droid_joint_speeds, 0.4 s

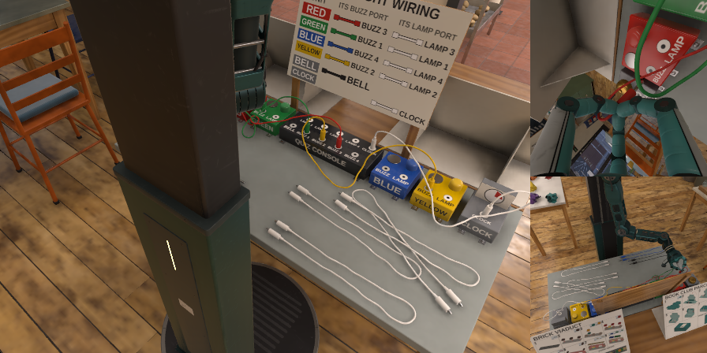R joints -60 3 84 -69 -55 -64, 417 347 154, 52 43 -74, -85 36 -39, 0, tips 0 -10 137, 5 3 134, -9 5 137. Torso joints 808. Base. Camera -417 -411 781, 57 43 -70, 60 -80 1

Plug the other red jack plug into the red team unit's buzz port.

[-0.03, 0.09, -0.44, -0.26, -0.04, 0.65, 1.00, 0.000, 0.000, 0.000, 0.000, 0.000, 0.000, 0.000, 0.000, 0.000, 0.000, 0.000, 0.000, 0.000]
